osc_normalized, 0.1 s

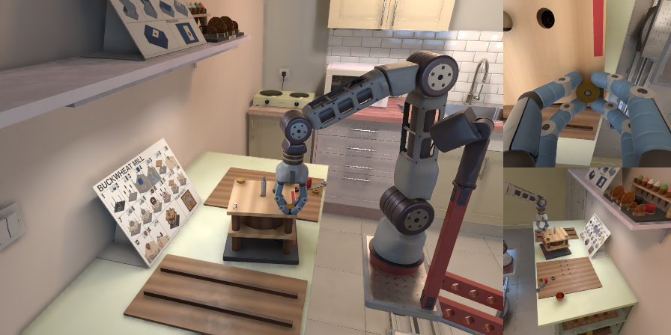R 658 143 195, 0 0 -100, -99 -16 0, 10, tips 18 -14 147, 18 13 147, -18 11 147, -18 -8 147. Base. Camera 552 1035 746, 22 -88 -43, -97 -25 1

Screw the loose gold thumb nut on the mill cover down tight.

[0.000, 0.000, 0.000, 0.000, 0.000, -0.317, 1.00, 0.000, 0.032, -0.013, 0.000, -0.044, -0.024, 0.000, -0.045, -0.024, 0.000, 0.046, -0.022, 0.000, 0.000, 0.000]
